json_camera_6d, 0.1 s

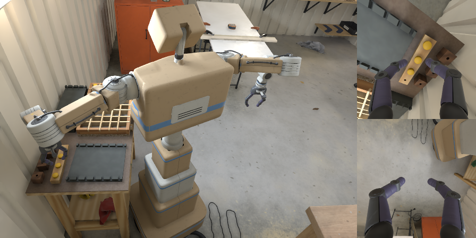R 464 -89 1506, -8 71 70, -99 0 -12, 49, tips 0 -33 146, 0 33 147. L -598 203 1189, -8 71 70, -79 38 -48, 39, tips 0 28 146, 0 -28 147. Base. Camera 1137, 8 -71 -69
{"right": {"position": [0.464, -0.089, 1.506], "rotation": [0.086, 0.702, -0.707, -0.993, 0.002, -0.120], "gripper": 0.049, "thumb": [0.000, -0.033, 0.146], "index": [0.000, 0.033, 0.147]}, "left": {"position": [-0.598, 0.203, 1.189], "rotation": [0.609, 0.588, -0.532, -0.790, 0.384, -0.479], "gripper": 0.039, "thumb": [0.000, 0.028, 0.146], "index": [0.000, -0.028, 0.147]}, "base": [0.000, 0.000, 0.000]}

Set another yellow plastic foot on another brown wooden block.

{"right": {"position": [0.464, -0.089, 1.506], "rotation": [0.087, 0.701, -0.708, -0.993, 0.002, -0.120], "gripper": 0.050, "thumb": [0.000, -0.033, 0.146], "index": [0.000, 0.034, 0.146]}, "left": {"position": [-0.612, 0.239, 1.181], "rotation": [0.771, 0.489, -0.408, -0.632, 0.505, -0.588], "gripper": 0.040, "thumb": [0.000, 0.028, 0.146], "index": [0.000, -0.028, 0.147]}, "base": [0.000, 0.000, 0.000]}
